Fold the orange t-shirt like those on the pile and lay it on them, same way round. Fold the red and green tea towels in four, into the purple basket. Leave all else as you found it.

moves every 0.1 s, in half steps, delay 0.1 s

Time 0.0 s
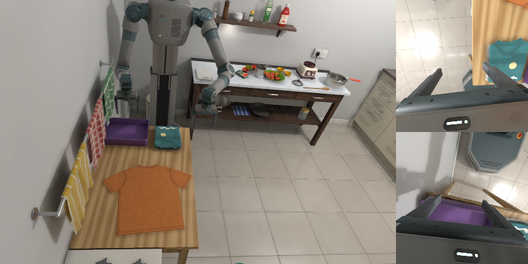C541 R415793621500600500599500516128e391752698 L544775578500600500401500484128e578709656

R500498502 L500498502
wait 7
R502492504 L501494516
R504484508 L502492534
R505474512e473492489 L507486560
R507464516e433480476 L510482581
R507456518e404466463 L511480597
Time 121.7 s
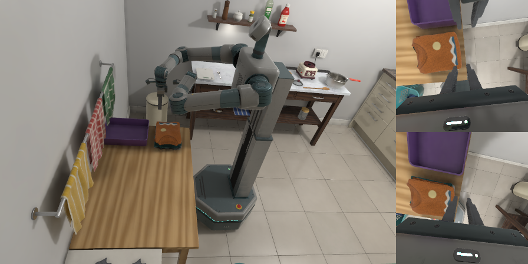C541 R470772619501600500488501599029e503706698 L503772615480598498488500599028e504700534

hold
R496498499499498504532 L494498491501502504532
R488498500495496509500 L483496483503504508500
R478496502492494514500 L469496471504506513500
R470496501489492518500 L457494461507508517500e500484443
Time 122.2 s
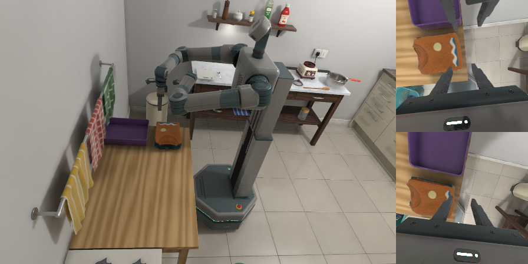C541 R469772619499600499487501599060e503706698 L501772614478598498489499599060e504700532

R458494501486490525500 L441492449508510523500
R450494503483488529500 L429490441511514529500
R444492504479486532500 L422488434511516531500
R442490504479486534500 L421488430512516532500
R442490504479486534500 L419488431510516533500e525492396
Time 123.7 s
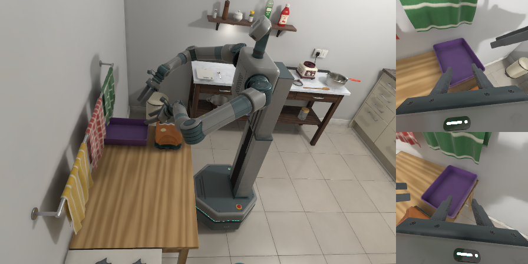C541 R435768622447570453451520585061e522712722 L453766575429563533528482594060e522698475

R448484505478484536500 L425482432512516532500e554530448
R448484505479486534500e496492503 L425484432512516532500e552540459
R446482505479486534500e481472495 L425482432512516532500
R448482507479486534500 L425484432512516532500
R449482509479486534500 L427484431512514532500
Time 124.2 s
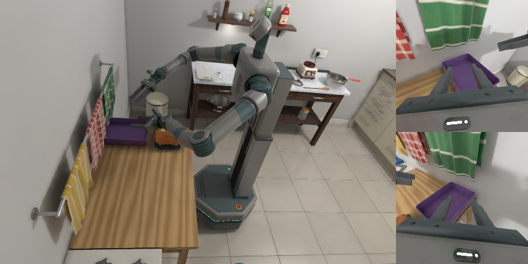C541 R423765623438547437437519576061e523712724 L436763561422542546543482588060e534705464

R451482508479486534500e456464469 L430484433510514533500
R453480508479486532500e456482459 L432484435509514531500
R462484504483488529500e464502455 L439486439509512529500
R466486506484490525500e472514456 L450490446508510525500
R474488504487492520500 L462494456507508519500
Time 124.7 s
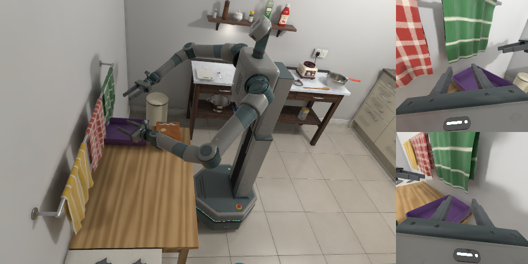C541 R412762625437521425426513566061e516706718 L420759547421520558557488581060e545725466

R482490503490494514500 L474494466507506515500
R492492501493496509500 L485492482
L494494491503500506500
hold
R502496500 L502496500
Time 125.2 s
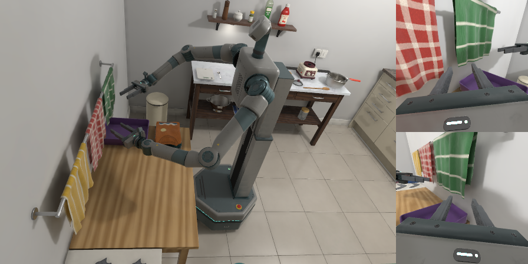C541 R408761626439510421422510562061e513708713 L414759541422510562561490578060e547736473

hold
hold
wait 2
L503496504
hold
hold
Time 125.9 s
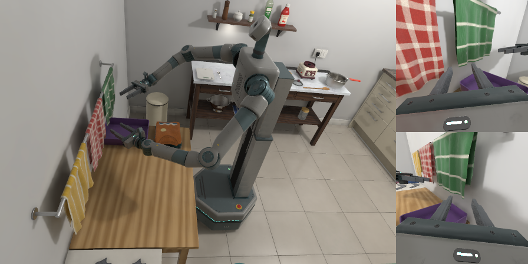C541 R408761626439510421422510562061e513709713 L414759541422510562561490579060e547736474

hold
R498500490 L493498505
R493502481 L483500509
R484504468 L472504517
R477506463 L465506522
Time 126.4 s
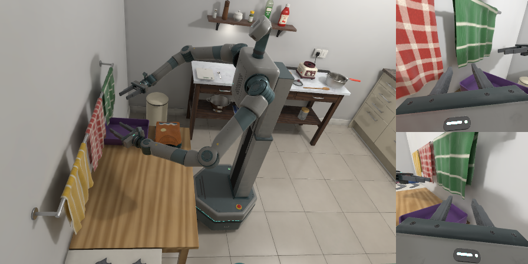C541 R407761624439509421422510562061e512709712 L413759542422509562561490579060e546736475

R474504456 L462506525
R472504456 L460504527
R472502456 L460504529
R472504458502500500500 L462504529
R472502458 L463502531
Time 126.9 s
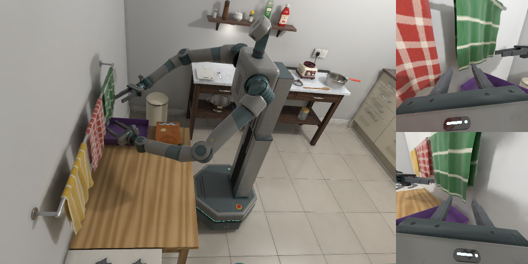C541 R400763615439509421422510562061e507711702 L404761548422509562561490578060e539737484

R472502458 L465502530
R475502464 L468502528
R481500471 L475500522
R489498484 L486498515
Re488498476
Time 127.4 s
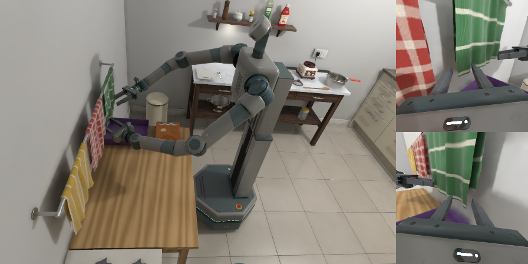C541 R394764607439510421422509562061e503713692 L396762553422509562561490579060e531736494

R502498498
hold
hold
hold
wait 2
L504496499
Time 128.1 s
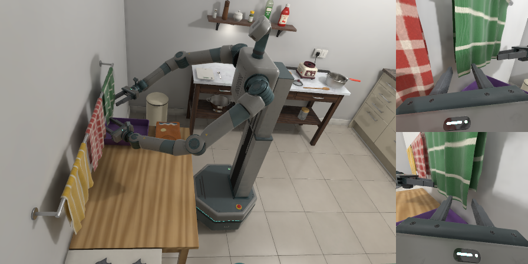C541 R394764607439510421422509562061e502712690 L396762554422510562561490579060e530736495

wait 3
R504496499500500500492 L502496500500500500492
hold
R504496499500500500492
R504498499500500500492 L504496499500500500492
R504498499500500500492
